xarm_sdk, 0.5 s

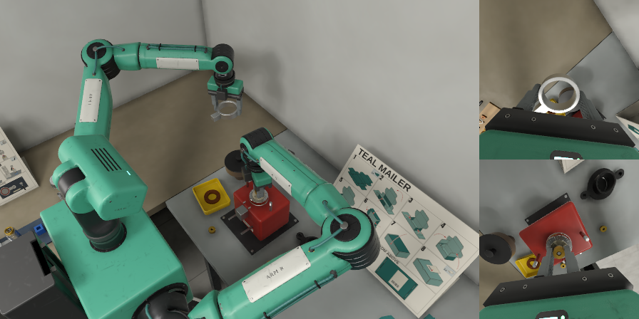R 487 24 173, 0 -1 -100, -33 -94 1, 22. L 597 336 222, 1 0 -100, 58 -82 0, 75. Base. Camera 62 -536 1142, 36 55 -76, 80 -59 -5
right.set_servo_cartesian([486.8, 24.3, 172.7, 179.7, 0.0, -19.4])
right.set_gripper_position(170)
left.set_servo_cartesian([597.3, 336.3, 221.8, 179.7, -0.2, 35.2])
left.set_gripper_position(578)
base.move(0.0, 0.0, 0.0)

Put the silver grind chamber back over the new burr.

right.set_servo_cartesian([487.2, 25.3, 172.6, 179.9, -0.3, -54.5])
right.set_gripper_position(0)
left.set_servo_cartesian([597.2, 336.7, 222.4, 179.7, -0.2, 35.2])
left.set_gripper_position(503)
base.move(0.0, 0.1, 0.0)
